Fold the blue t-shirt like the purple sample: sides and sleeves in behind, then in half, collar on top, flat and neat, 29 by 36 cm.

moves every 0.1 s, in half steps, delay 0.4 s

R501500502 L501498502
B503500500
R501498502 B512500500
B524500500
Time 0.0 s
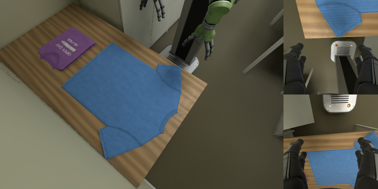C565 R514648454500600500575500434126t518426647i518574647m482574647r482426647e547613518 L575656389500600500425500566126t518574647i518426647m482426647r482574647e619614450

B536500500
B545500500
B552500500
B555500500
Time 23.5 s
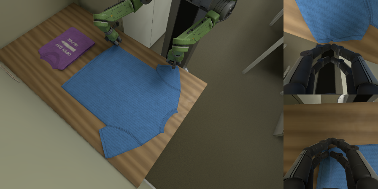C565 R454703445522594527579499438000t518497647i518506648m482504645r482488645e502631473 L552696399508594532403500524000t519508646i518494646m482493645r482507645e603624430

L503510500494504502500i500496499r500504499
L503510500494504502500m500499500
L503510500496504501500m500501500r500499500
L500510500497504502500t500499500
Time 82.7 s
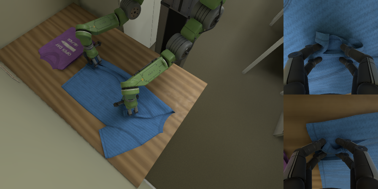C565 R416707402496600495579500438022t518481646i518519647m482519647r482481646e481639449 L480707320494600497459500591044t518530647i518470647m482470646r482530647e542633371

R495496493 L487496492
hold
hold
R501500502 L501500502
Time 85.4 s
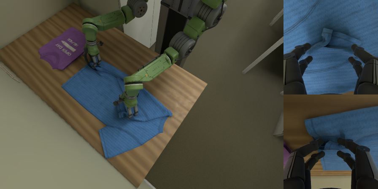C565 R416701399481595476579500438042t518470647i518528647m482528647r482472646e492640457 L480698318482598489449500586105t518561647i518440647m482440647r482561647e550633377

R531464492509500491500t500486500i500515499m500515499r500485500 L534470517500484497500
R533466494509500491500 L534470520502486496500
R535468497511500492500 L532472521503486498500
R536468499511500492500 L531474520503486498500
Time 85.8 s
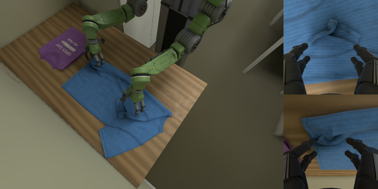C565 R423694396486598483579500438087t518448647i518551647m482551647r482449647e491638456 L488690321483598487438500578109t518563647i518437647m482437647r482563647e556632382

R534470500510498490500i500501500m500501500 L531476520504486495500
R533472501510500490500 L530478518504486495500
R530474501509500491500 L527482518505488497500
R530476501509500491500 L524484517503490498500
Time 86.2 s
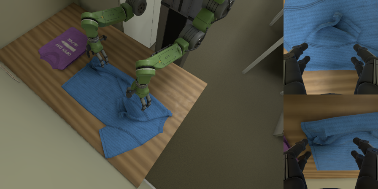C565 R430687395492599490579501438109t518438647i518562646m482562646r482438647e490636455 L495684326486598487430500571109t518563647i518437647m482437647r482563647e560630386

R526478502508500494500 L520484515503492498500
R516486501505500497500 L513490511
hold
hold
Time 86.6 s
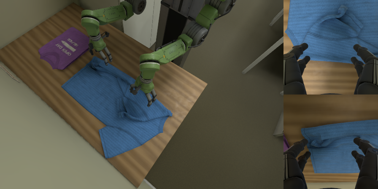C565 R436681396497600497579500438110t518437647i518563646m482563646r482438647e489633453 L501680329490599488423500564109t518563647i518437647m482437647r482563647e563628389

hold
hold
hold
L501500502
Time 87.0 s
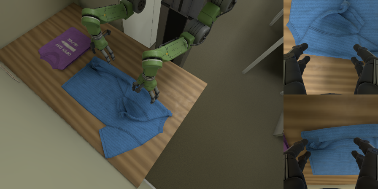C565 R439679396500600500579500438110t518437647i518563646m482563646r482438647e489632453 L503678331491599489422500562109t518563647i518437647m482437647r482563647e564628390

L500500500
hold
hold
L501500502
hold
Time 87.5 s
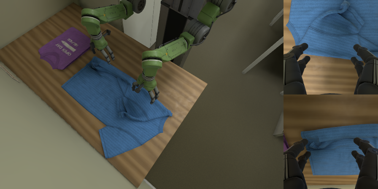C565 R439679396500600500579500438110t518437647i518563646m482563646r482438647e489632453 L503678331491599489422500562109t518563647i518437647m482437647r482563647e564628390

R501502502t500495500i500505500m500505500r500494500 L502504503502500499500t500506500i500494500m500494500r500506500
R496510501502498499500t500489500i500511500m500511500r500489500 L507510503504500495500t500507500i500493500m500493500r500507500
R493516500505498497500t500491500r500490500 L508516501505502494500
R492520499505498497500t500494500 L508522501508502494500
R492524499505498497500 L511526502510502493500
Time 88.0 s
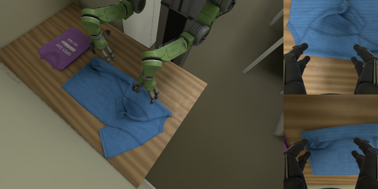C565 R439679396500600500579500438112t518436647i518564646m482564646r482436647e489632453 L502679331491599490422500562112t518564647i518436647m482436647r482564647e564628389

R490526500505498497500 L512528504510504490500
R490526500507498495500 L512528504510504490500
R491528501507496495500 L513528501510504490500
R490530500507496495500 L513530501511504492500
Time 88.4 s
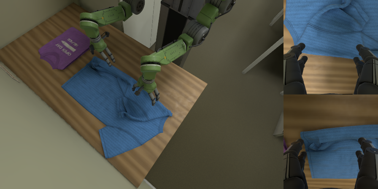C565 R437683395502600503580500439126t518426647i518574646m482574646r482426647e486632450 L504683331496600495422500563123t518570647i518430647m482430647r482570647e562628387

R491532501507496495500 L513532501511506492500
R492532503508496494500 L513534501510506490500
R492532506508496494500 L512534499511506487500
R493532507508494494500 L512532499512506489500
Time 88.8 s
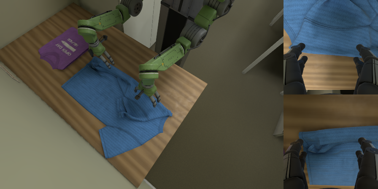C565 R435690395506599509581500441126t518426647i518574646m482574646r482426647e483633447 L507690332503600504424500565123t518570647i518430647m482430647r482570647e559628384

R493532507508494494500 L512530499510506490500
R495530506507494495500 L512530499509506491500
R496526505505496497500 L510526500507506493500
R501522504505498497500 L508522501504504495500
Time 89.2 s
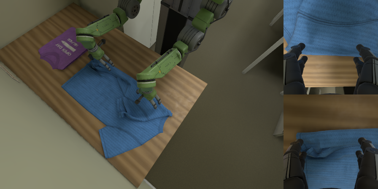C565 R433697396510598515583500444126t518426647i518574646m482574646r482426647e480634443 L509697331511599512427500569123t518570647i518430647m482430647r482570647e555629380

R502518503 L508518504502502496500
R502514503503500500500 L503514505502500499500
R503514505 L502512503502500499500
R502510503502500499500 L502510503
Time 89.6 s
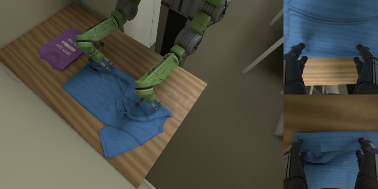C565 R432702397513597520585500447126t518426647i518574646m482574646r482426647e477634441 L511702331517597517430500571123t518570647i518430647m482430647r482570647e553629377

R502506503 L502508503
R503504505 L503504505
R507502507 L507500507500498500500
R510498510 L511500509
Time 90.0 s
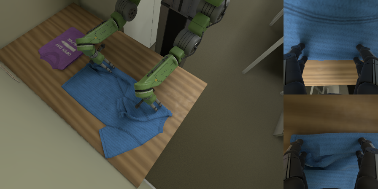C565 R433706398514597522585500447126t518426647i518574646m482574646r482426647e477635440 L512706332519597518430500572123t518570647i518430647m482430647r482570647e552630376

R512498514 L515500511500498500500
R512500516500502500500 L515498511500498500500
R512498516 L516498513500496500500
R514500517500502500500 L516500513
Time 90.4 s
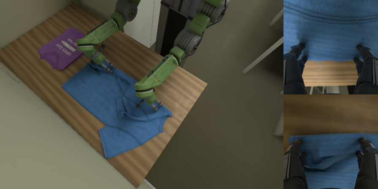C565 R434706399514597522585500447126t518426647i518574646m482574646r482426647e478635441 L513707333518597518430500571123t518570647i518430647m482430647r482570647e553631377

R514500517 L519500516500498500500
R515500518500502500500 L518498515500498500500
R514498517 L518498515500496500500
R514498517 L518500515
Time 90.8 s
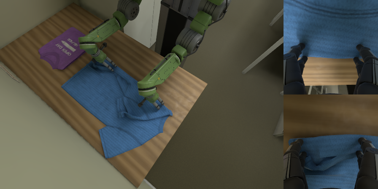C565 R436706402514597521584500446126t518426647i518574646m482574646r482426647e480636444 L516707336518597518428500570123t518570647i518430647m482430647r482570647e556631380

R513500515500502500500 L516500513500498500500
R511500512 L513500511500498500500
R510500510 L511500509
R506500508m500499501 L507500507500498500500
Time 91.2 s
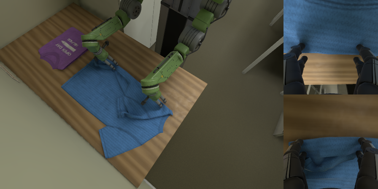C565 R439706406514597521583500445126t518426647i518574646m482574646r482426647e483636447 L520706339518597519427500568123t518570647i518430647m482430647r482570647e559631383

R503500505
hold
hold
Rm500499500
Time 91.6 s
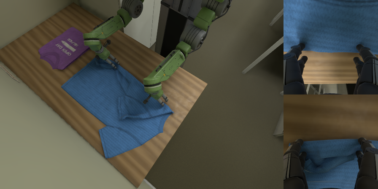C565 R440706408514597521583500444126t518426647i518574646m482574646r482426647e485637449 L522707340517597519426500567123t518570647i518430647m482430647r482570647e561631385

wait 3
L500494500
L497490500500502500500i500500499
L494488499
L490488497500502500500
L487490492500502500500
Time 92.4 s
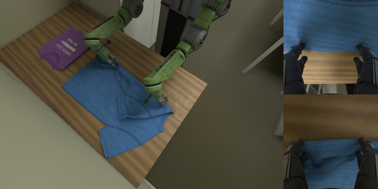C565 R441707408514597521583500444126t518426647i518574646m482574647r482426647e485637449 L522706340517597519426500567123t518570647i518430647m482430647r482570647e561631385

L482494488500502500500i500500501
L477496485500502500500
L473498480500504500500
L477500482
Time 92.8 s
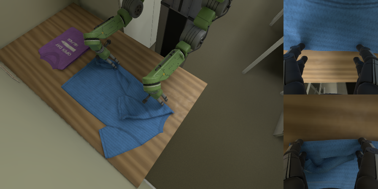C565 R441707408514597521583500444126t518426647i518574646m482574647r482426647e485637449 L520704340518597519427500568123t518570647i518430646m482430647r482570647e560630385

L484502487
L491508494
L495510496
L499512498
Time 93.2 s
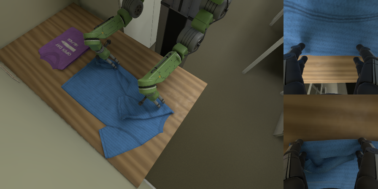C565 R441707408514597521583500444126t518426647i518574646m482574647r482426647e485637450 L515704335518597519428500570123t518570647i518430647m482430647r482570647e555629379

L499512498
R502498503m500499500 L504508502
R505498507 L507502507500498500500
R506500508500502500500 L513500511
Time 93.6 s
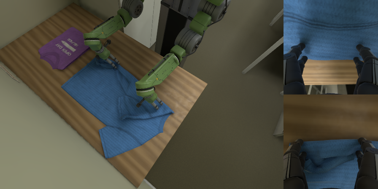C565 R441707408514597521583500444126t518426647i518574646m482574647r482426647e485637450 L513706334518597519428500570123t518570647i518430647m482430647r482570647e553630378

R506500508 L515500511500498500500
R507500507 L516500513t500500499i500500499
R507498507 L516500513500498500500
R509498509500502500500 L518500515500498500500
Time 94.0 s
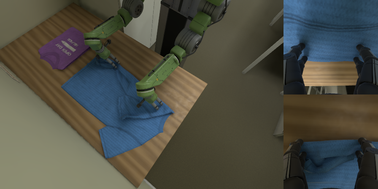C565 R441706409514597521583500444126t518426647i518574646m482573647r482426647e486637450 L514707335518597519428500569123t518570647i518430647m482430647r482570647e554630378

R508500511 L518500515500498500500
R508500511 L520500515500496500500
R510500510 L520498515
R510498510500502500500m500500501 L522500517500498500500
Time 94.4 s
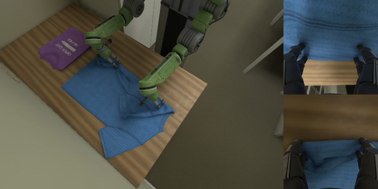C565 R443706410515597521582500443126t518426647i518574646m482573646r482426647e487637452 L517707337518597519427500568124t518570646i518430646m482430647r482570647e557630381

R510498510 L522500517500498500500i500500501
R508500511 L520498515500496500500t500500501
R508500511503502500500 L519500516
R510500510 L519500516
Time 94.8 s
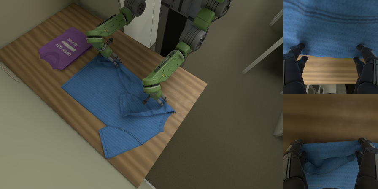C565 R444707412515597521582500442126t518426647i518574646m482574646r482426647e488637453 L521707340517597519426500567124t518570646i518430646m482430647r482570647e560630384

R509500509500502500500m500499500 L519500516502498499500
R509500509 L519500513500496500500
R508500511 L518500515t500499500
R507500510 L516500513500498500500
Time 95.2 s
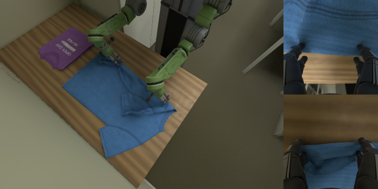C565 R445706414515597521581500441126t518426647i518574646m482575647r482426647e490637455 L525707343517597519424500565124t518570647i518430647m482430647r482570647e563630388

R506500508m500499500 L515500511
R506500505500502500500 L514500510
R506500505 L510500507500498500500
L506500505
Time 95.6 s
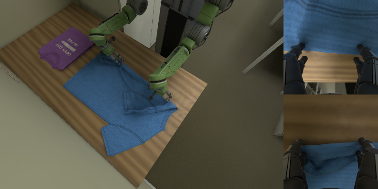C565 R447707416516597521580500440126t518426647i518574646m482575647r482426647e492637456 L528707346516597520423500564124t518570647i518430647m482430647r482570647e566630391

R502500503
hold
hold
hold
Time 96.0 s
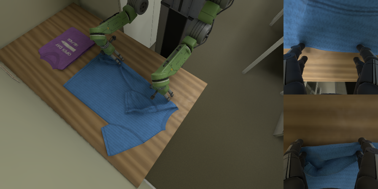C565 R448707417516597520580500440126t518426647i518574646m482574646r482426647e493637457 L531707348516597520422500563124t518570647i518430647m482430647r482570647e568629394

R501498502 L500494500502502499500
L499488498
R501498502 L497484495502502496500
R500496500 L497486495502504496500
R500494500 L494488492503506498500
R501492502 L489492488503506498500
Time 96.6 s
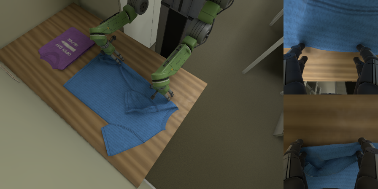C565 R448706417516597520580500440126t518426647i518574646m482574646r482426647e493637457 L530706348517596520423500564124t518570647i518430647m482430647r482570647e568629393

R501490502 L483496483505504497500
R500488500 L480500482505504497500e475504471
R499486498 L484500484503504498500e478506476
R500486500 L488502486502504499500e483504483
